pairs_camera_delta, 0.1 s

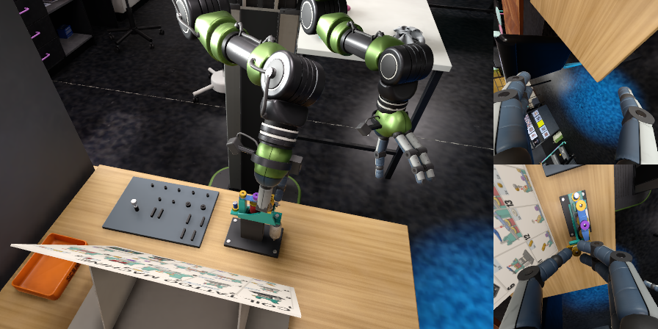R 45 66 618, 1 65 76, 37 -71 60, 9, tips 0 -14 145, 12 11 145, -12 13 146. L 339 21 713, 20 98 6, -21 -1 98, 126, tips 0 75 145, 12 -74 147, -12 -74 147. Base. Camera 1533, 1 -69 -72

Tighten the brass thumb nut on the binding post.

R: position x=+0 y=+2 z=+0 rotation rx=-0.3 ry=-23.4 rz=-24.6 grip=-6 thumb thumb_x=+0 thumb_y=+4 thumb_z=+0 index index_x=+0 index_y=-2 index_z=+1 middle middle_x=+0 middle_y=-4 middle_z=+0 | L: position x=+0 y=+0 z=+0 rotation rx=+0.0 ry=+0.0 rz=-0.1 index index_x=+0 index_y=+0 index_z=+0 middle middle_x=+0 middle_y=+0 middle_z=+0 | base forward=+0 left=+0 turn_left=+0.0
